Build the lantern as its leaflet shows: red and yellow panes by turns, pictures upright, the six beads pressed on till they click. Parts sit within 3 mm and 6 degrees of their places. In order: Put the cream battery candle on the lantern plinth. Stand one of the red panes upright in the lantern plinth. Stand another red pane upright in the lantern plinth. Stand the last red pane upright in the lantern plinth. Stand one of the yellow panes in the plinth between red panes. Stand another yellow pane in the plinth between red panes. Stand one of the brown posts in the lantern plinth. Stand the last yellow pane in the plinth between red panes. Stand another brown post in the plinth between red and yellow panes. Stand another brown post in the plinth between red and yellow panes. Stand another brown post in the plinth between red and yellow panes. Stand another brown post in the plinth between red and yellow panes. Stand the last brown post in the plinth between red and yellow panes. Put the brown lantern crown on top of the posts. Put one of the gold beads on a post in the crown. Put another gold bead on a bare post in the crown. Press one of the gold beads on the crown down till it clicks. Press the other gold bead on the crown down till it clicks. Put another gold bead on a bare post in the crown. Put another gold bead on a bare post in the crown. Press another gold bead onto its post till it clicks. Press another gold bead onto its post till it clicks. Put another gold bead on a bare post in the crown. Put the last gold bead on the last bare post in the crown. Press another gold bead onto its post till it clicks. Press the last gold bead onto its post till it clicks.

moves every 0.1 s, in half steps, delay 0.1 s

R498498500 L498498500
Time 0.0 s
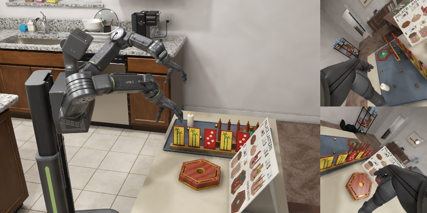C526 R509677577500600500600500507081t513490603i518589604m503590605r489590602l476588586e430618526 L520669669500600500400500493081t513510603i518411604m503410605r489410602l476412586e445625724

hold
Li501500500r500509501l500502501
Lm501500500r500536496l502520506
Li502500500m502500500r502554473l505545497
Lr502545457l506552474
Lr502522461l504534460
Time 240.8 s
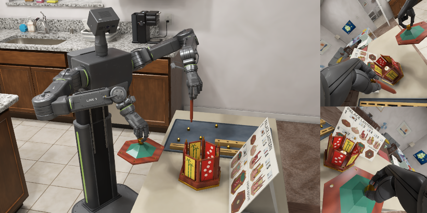C526 R480687555500600500581500441015t515524605i518552605m504552606r492534556l482533550e385650559 L537668616500600500476500597008t513473606i517452607m503453605r492466556l482467550e537624714

hold
L494498485500498500500
L486498462500496500500
L478498430500494500500
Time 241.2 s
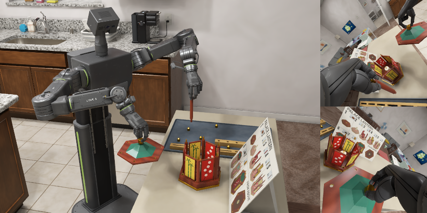C526 R480687555501600500581500441015t515524605i518552605m504552606r492534556l482533550e385650559 L536668616500600500475500597008t513473606i517452607m503453605r492466556l482467550e537623714

L470496404497492500500
L464494385497490500500e477480382
L462496378497488500500e467482375
L460496377496488499500e458488373
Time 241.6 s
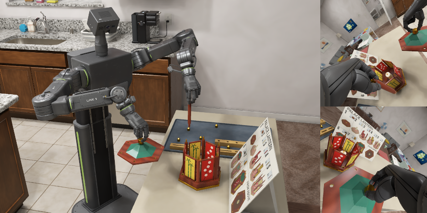C526 R480687555500600500581500441015t515524605i518552605m504552606r492534556l482533550e385650559 L533668601499600500471500596008t513473606i517452607m503453605r492466556l482467550e535621699

L460496377496488499500e453498374
L460502377496488499500e445508373
L463512384496488499500
L468544403496490499500
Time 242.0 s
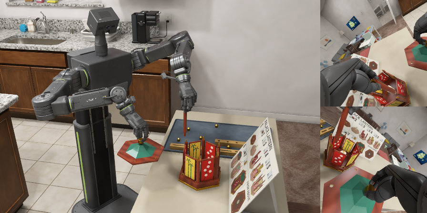C526 R480687555501600500581500441015t515524605i518552605m504552606r492534556l482533550e385650559 L525668576499600499464500593008t513473606i517452607m503453605r492466556l482467550e525620672

L476578426497492498500
L487606458497494498500
L495620484e495554466
L500624500e503554477
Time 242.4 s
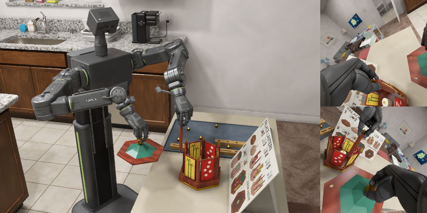C526 R479687555501600500581500441015t515524605i518552605m504552606r492534556l482533550e385650559 L522678564499600498460501592008t513473606i517452607m503453605r492466556l482467550e521626662

L499620504e503556482
L499598504e506560485
L499572504e507554490
L499540504e506538495
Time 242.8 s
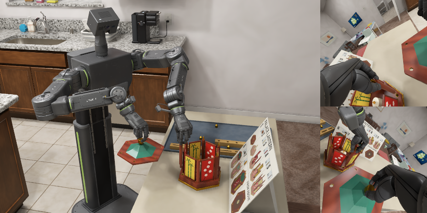C526 R480687555501600500581500441015t515524605i518552605m504552606r492534556l482533550e385650559 L521701564500600498459502591008t513473606i517452607m503453605r492466556l482467550e522637659

hold
hold
hold
hold
